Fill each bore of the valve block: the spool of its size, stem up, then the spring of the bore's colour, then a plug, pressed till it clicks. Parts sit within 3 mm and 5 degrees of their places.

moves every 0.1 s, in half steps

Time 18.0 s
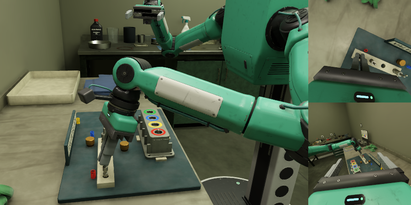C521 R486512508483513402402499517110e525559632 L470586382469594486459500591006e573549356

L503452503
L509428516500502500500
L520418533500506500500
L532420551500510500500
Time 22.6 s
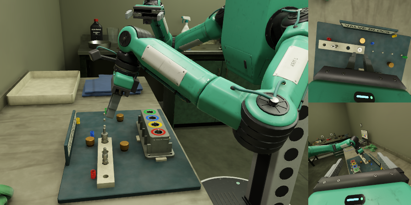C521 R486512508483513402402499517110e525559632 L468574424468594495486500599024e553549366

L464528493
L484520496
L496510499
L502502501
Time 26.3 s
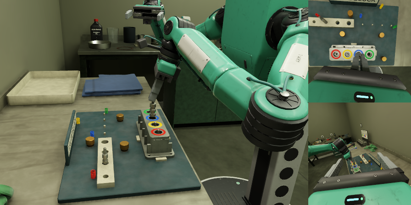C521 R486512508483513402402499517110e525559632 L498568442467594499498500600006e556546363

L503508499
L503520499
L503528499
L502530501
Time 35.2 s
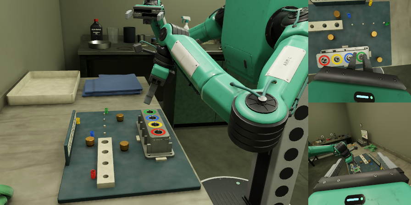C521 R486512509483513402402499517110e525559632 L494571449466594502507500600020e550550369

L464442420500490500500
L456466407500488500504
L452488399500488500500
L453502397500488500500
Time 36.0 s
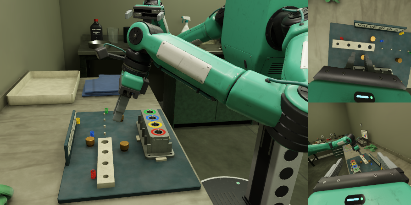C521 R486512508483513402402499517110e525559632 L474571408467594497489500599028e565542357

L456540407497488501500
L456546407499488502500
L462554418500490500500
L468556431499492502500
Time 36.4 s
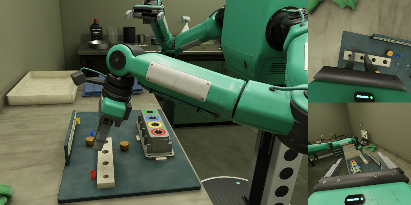C521 R486512508483513402402499517110e525559632 L465581390467594494481500598028e567542355

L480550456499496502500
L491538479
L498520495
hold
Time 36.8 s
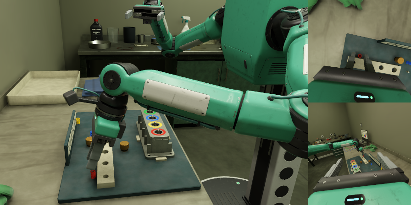C521 R486512508483513402402499517110e525559632 L462589385467594493480500598028e568545356

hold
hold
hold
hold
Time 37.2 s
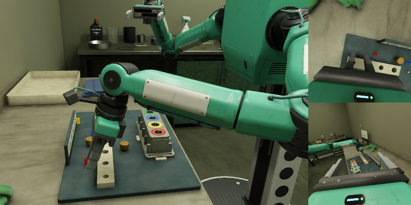C521 R486512508483513402402499517110e525559632 L462589385467594493480500598028e568545356

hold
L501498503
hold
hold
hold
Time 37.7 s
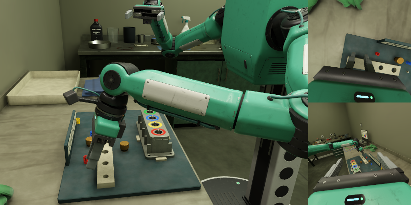C521 R486512508483513402402499517110e525559632 L462589385467594493480500598028e568545356

L495478513500498500500
L487464529
L472476558500494500500
L463502576500490500500
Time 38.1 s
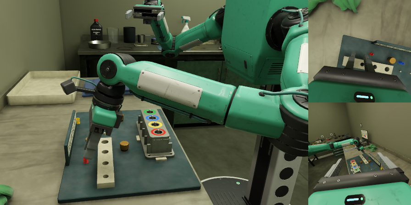C521 R486512508483513402402499517110e525559632 L459584391467594493477500597028e563545359

L468520567500492500500
L480524542
L494514517499498502500
hold
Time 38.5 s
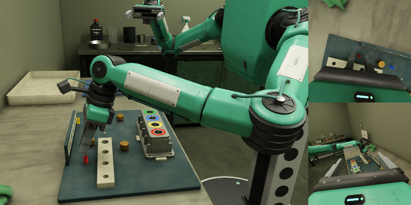C521 R486512508483513402402499517110e525559632 L454588401467594491473500596028e555548364

hold
hold
L502516501
L504532501
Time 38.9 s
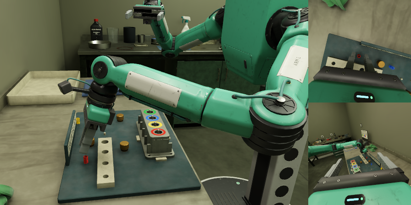C521 R486512508483513402402499517110e525559632 L454589401467594491473500596028e556549364

L504536501
L502528501
L502516501
hold
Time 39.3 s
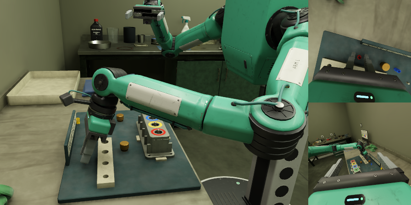C521 R486512508483513402402499517110e525559632 L454596401467594491473500596028e556551365

L502498501
L502498501500500500472
hold
hold
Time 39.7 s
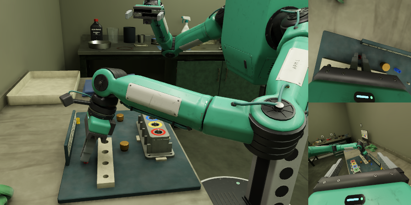C521 R486512508483513402402499517110e525559632 L454596401467594491473500596011e556551365

hold
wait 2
L504474501
L509450504
L528426511
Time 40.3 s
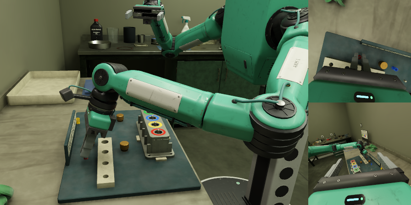C521 R486512508483513402402499517110e525559632 L455591402467594491473500596011e556549364

L549420518
L568424523
L585440530501502498500
L594456533
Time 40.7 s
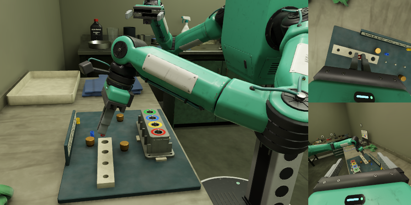C521 R486512508483513402402499517110e525559632 L468576406466594491474500597011e562544359

L600470535501502498500
L604482537501502498500
L604492537501502498500
L596504534501502498500
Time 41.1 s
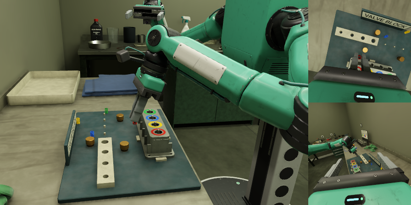C521 R486512508483513402402499517110e525559632 L488572413466594491475500597011e571542354

L589516531e540494483
L561524521
L534526513
R502500501 L514518507
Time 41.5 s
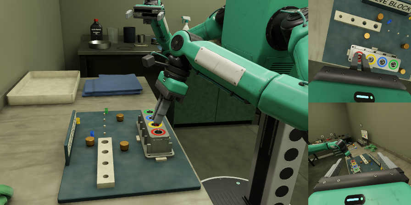C521 R486512508483513402402499517110e525559632 L501576418467594492476500597011e578542351

L506508502
hold
hold
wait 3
L503498499
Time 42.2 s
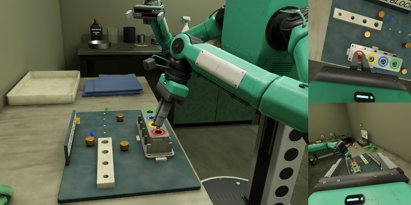C521 R486512508483513402402499517110e525559632 L502577418467594492476500597011e578542351

hold
hold
hold
L501510503
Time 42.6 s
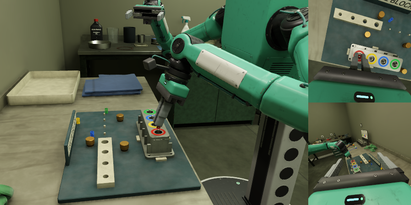C521 R486512508483513402402499517110e525559632 L502577418467594492476500597011e579542351

L501522503
L502526501
L502522501
L502514501
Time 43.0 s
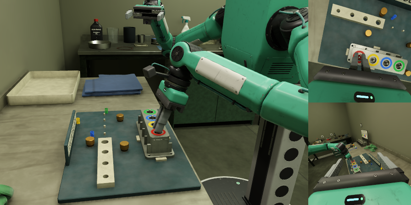C521 R486512508483513402402499517110e525559632 L502582418467594492476500597011e579544352

L502504501
hold
hold
L502498501500502500510
hold
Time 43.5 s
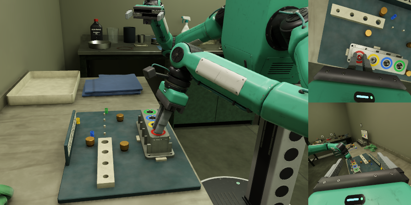C521 R486512508483513402402499517110e525559632 L502582418467594492476500597021e580544351

L502500501500500500500
hold
L501488503
L499466502
L486442510500496500500
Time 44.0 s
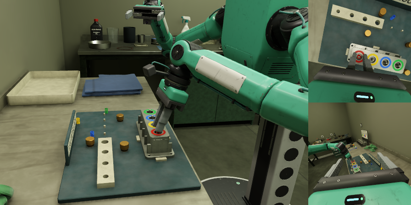C521 R486512508483513402402499517110e525559632 L502580418467594492476500597021e579543352

L466424523500492500500
L443428538500490500503
L427444547499488502500e391496551
L418466553499484502500e392486556
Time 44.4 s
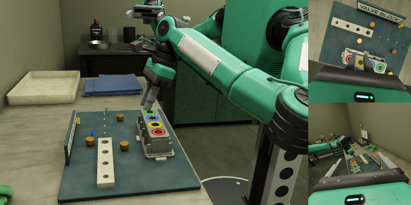C521 R486512508482513402402499517110e525559632 L491566425468594490470500595024e561543359

L413482555499482502500e398470556
L412496557499482502500e407478559
L413504555499482502500e416488565
L413512555499482502504e420492571
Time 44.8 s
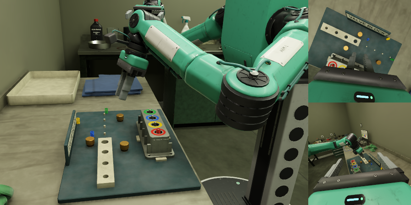C521 R486512508483513402402499517110e525559632 L472565437469594485457500590024e541538371

L414518553499482502500e428496573
L416526554501482503500
L416532554501482503500
L417540550499484502500
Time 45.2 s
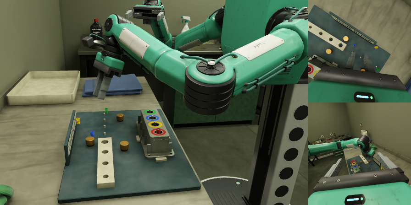C521 R486512509483513402402499517110e525559632 L454570449472594481446500584028e527538387

L420546549499486502500
L428554544501488503500
L440562535500490504500
L459560523499492502500
